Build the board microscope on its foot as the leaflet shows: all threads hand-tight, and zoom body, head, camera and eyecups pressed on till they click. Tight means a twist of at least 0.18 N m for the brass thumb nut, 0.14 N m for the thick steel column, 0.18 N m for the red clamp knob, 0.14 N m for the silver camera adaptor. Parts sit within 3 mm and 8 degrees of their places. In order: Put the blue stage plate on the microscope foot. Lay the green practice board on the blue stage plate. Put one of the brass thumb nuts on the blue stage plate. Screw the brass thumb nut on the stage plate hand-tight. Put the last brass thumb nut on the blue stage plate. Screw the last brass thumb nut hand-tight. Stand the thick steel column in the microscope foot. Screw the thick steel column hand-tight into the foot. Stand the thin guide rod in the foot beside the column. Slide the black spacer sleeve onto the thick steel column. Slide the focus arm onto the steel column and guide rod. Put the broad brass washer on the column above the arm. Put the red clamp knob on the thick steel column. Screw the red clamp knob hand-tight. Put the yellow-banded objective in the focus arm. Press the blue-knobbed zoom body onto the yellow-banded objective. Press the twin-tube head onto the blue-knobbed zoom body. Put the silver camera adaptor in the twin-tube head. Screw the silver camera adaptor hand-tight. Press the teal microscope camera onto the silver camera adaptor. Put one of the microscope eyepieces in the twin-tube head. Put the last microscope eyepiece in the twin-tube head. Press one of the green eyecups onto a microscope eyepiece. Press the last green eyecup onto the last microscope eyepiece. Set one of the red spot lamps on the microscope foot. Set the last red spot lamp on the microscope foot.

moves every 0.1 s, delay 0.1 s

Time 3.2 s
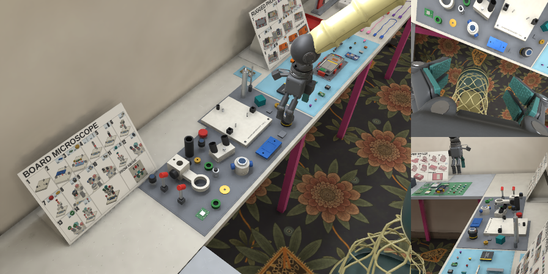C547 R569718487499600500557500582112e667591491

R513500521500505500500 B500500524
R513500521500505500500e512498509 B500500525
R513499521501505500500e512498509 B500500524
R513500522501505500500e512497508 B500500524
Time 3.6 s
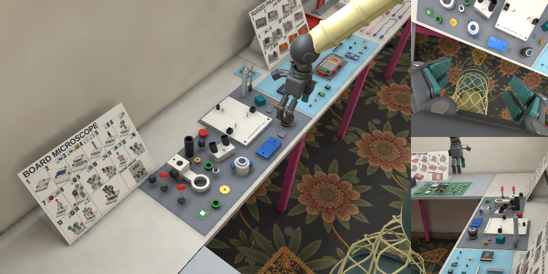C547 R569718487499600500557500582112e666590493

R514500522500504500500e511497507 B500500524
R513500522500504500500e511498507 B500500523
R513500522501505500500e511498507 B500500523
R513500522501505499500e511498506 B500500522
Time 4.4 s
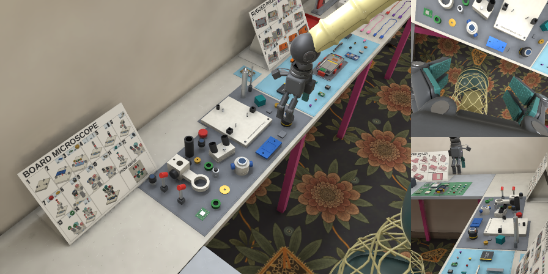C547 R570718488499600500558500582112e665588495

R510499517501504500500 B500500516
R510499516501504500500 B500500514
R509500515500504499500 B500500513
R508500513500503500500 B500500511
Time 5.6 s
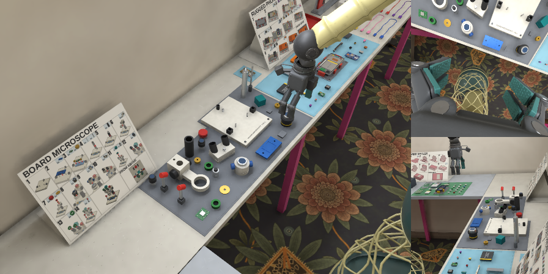C547 R573718492499600500560500580112e667587496

R501500501500501499500
hold
R500500500500500500500
hold
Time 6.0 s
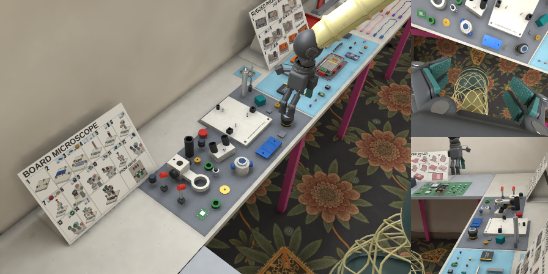C547 R573718493500600500561500579112e667587496

R500500499
hold
R500500500
hold
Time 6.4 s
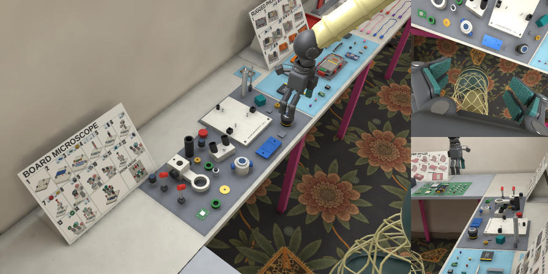C547 R573719493500600500561500579112e667587496

R500501499500498499500
R500504498500495499500
R500506498499493498500e495505514
R501508498499491497500e493507520
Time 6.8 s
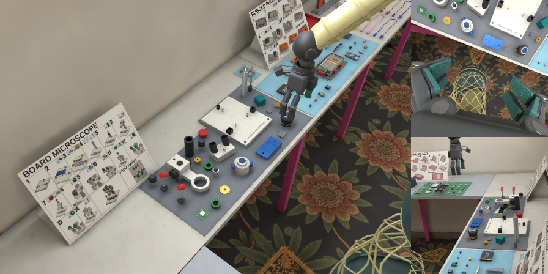C547 R573720492502600500556499583112e666588499

R501510498499489497500e491508523
R501511497498487497500e490510525
R501512496498485497500e489512528
R500513498498484497500e488515532
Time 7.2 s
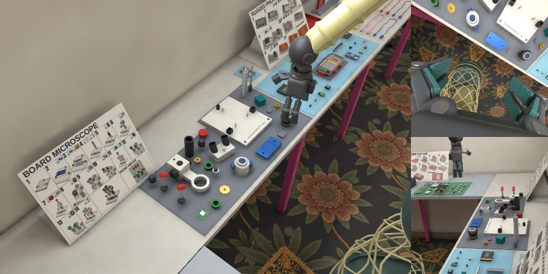C547 R573725491506600498539499592112e661592510

R500514499497482497500e487518535
R499515500497480497500e487521538
R498515500497480498500e487523539
R498514501497480499500e488525540
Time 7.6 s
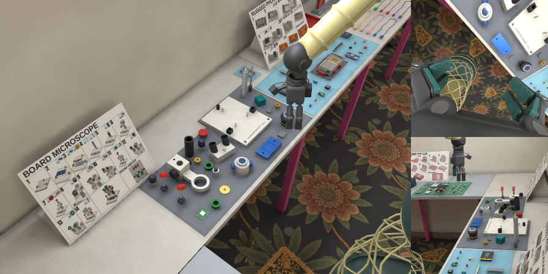C547 R573731491511599497510502599112e655601526

R497514503497479499500e489528541
R496514505497479500500e490531541
R495515506497480501500e492533541
R495514508497480501500e494534540
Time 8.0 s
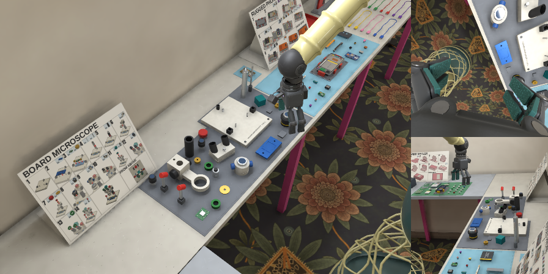C547 R571737493513599497479506598112e651614543

R495513510497480502500e496536539
R493512512498482503500e499536537
R493512513499483503500e500536535
R493512514499484503500e502536533
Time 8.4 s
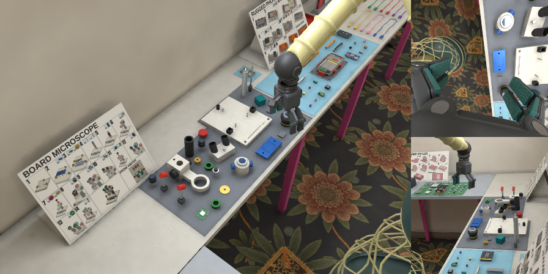C547 R568743498511599497452508587112e650630559

R493511516499486504500e504535530
R493510517499487504500e506533528
R494509517500488504500e507531524
R495508516501490504500e507529521
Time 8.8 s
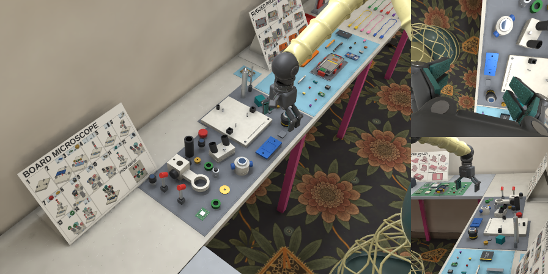C547 R565748506506600498435506575112e652644572

R495507516501492503500e507527519
R496506515501493503500e507523516
R497506514501493503500e508521514
R498505512501495503500e507517511
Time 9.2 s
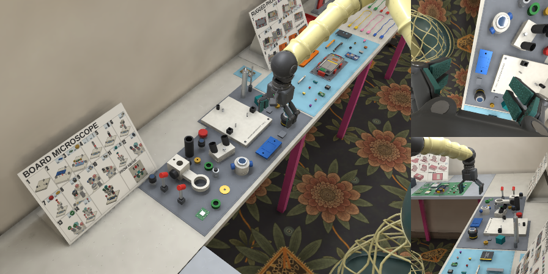C547 R563751513501600499426502567112e655655579

R498503510501496502500e505513508
R498502507e504510506
R499502504501499501500
hold
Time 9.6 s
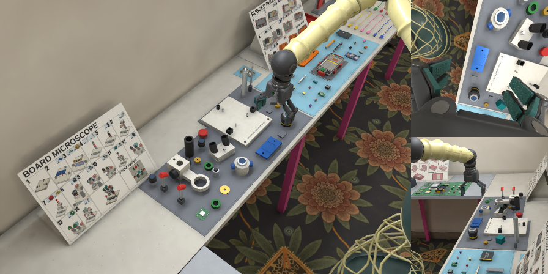C547 R563752516499600500423499564112e657659582

hold
hold
hold
R500508500
R500519499500499500460
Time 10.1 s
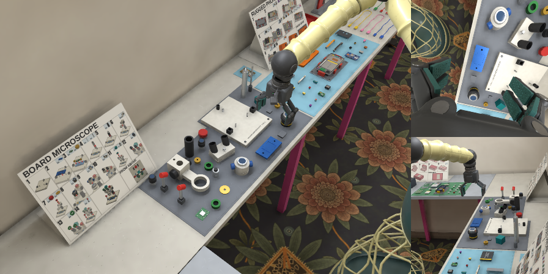C547 R563752516499600501423499564112e657660582

R500537499500499500460e488513502
R500550499500500500460e484518502
R501553500499500500471e484518501
R501546500e485516500
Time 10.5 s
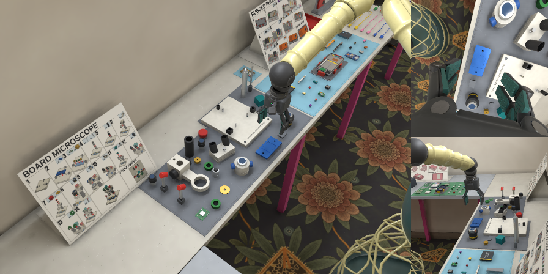C547 R563770516500600501423499564069e651666582

R501535499500500500500e486514499
R501529499
R500522499
R500516500
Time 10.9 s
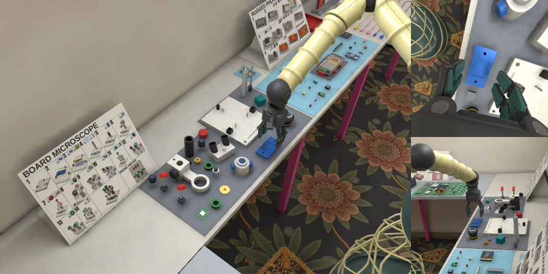C547 R563785516500600500423500563068e645670581

R500509500
R500505499
hold
hold
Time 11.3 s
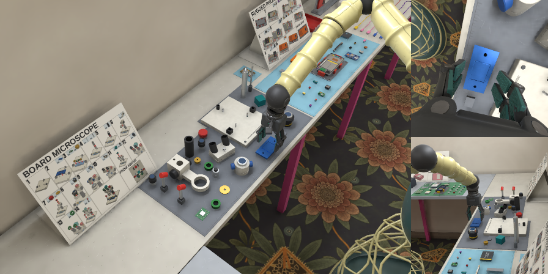C547 R563789516500600500423500563068e644671581

hold
hold
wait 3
R500505500
R500510500
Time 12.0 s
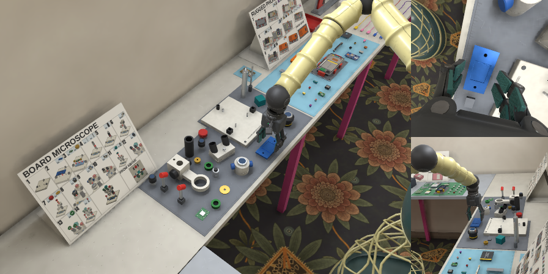C547 R563790516500600500423500563068e644672581

R500513499
R500512499e495508500
R500508500
R500505500
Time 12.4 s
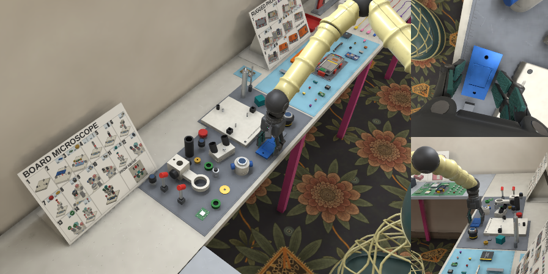C547 R563795516500600500423500563068e642674581

hold
hold
R500499500500500500482
hold
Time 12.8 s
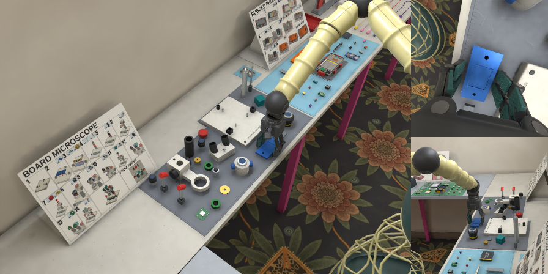C547 R563795516500600500423500563066e641674581

hold
hold
hold
R500500499500500500491
hold
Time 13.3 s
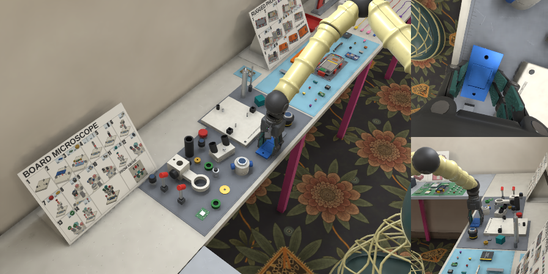C547 R563795516500600500423500564056e642674581

hold
R500497499
R500493500
R495484506
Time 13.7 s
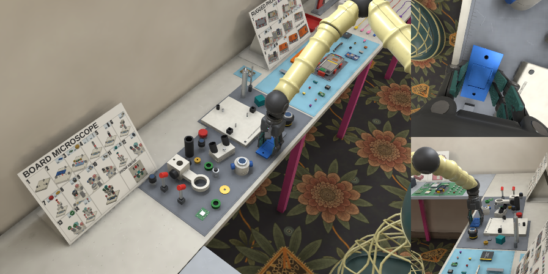C547 R563794516500600500423500563056e642674581

R489477514
R480477528e511497504
R472482539e507503504
R467486545e503505503
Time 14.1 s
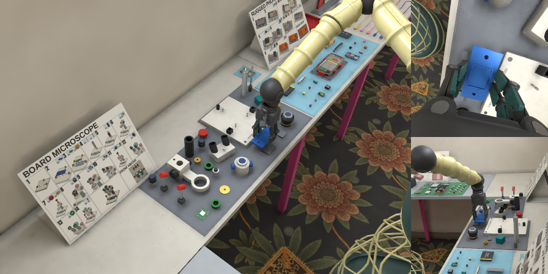C547 R555785528500600500423500563056e646673582

R467488545
R471490540
R474491534
R479495527
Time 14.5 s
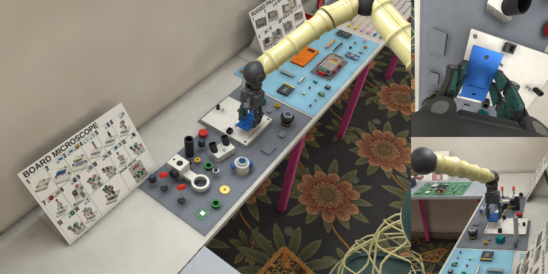C547 R542781545500600500423501563056e645674582

R485501520
R491507512e496506500
R496510505e497508501
R499508501
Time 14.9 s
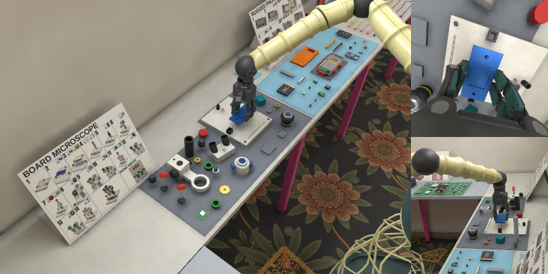C547 R537783552500600500423500563056e642676582

R500505500
hold
hold
hold
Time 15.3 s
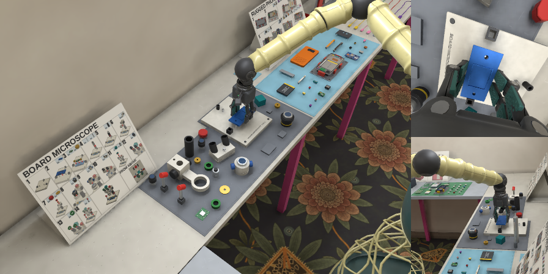C547 R537785552500600500423500563056e642677582

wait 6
R500498498
hold
hold
hold
R501501500
R501503499
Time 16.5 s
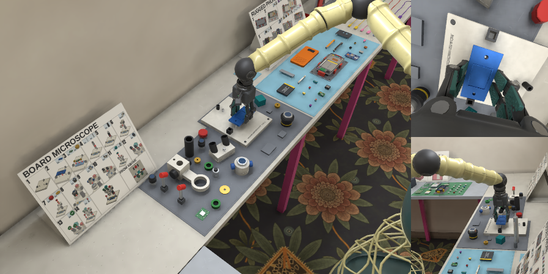C547 R537785552500600500423500563056e642676582

R501504499
R500504499
R500505499
R500505500
